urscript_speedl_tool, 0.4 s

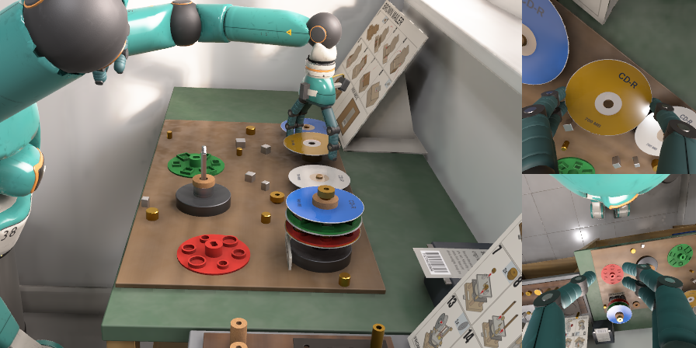R -203 260 878, 0 100 0, 7 0 100, 37, tips 0 -28 145, 12 27 147, -12 27 147. L 135 518 1270, -1 100 0, 56 1 -83, 114, tips 0 66 146, 12 -65 147, -12 -66 147. Base. Camera 567, 2 43 90, 100 -5 0

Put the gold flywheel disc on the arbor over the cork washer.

speedl(in_tool([0.000, 0.000, 0.000, 0.00, 0.00, 0.00]), a=5) # right
rq_move(180) # right
set_thumb([0.000, 0.000, 0.000]) # right
set_index([0.000, 0.000, 0.000]) # right
set_middle([0.000, 0.000, 0.000]) # right
speedl(in_tool([-0.166, 0.035, -0.087, 0.00, 0.00, 0.00]), a=5) # left
rq_move(55) # left
set_thumb([0.000, 0.000, 0.000]) # left
set_index([0.000, 0.000, 0.000]) # left
set_middle([0.000, 0.000, 0.000]) # left
set_base([0.000, 0.000, 0.000])
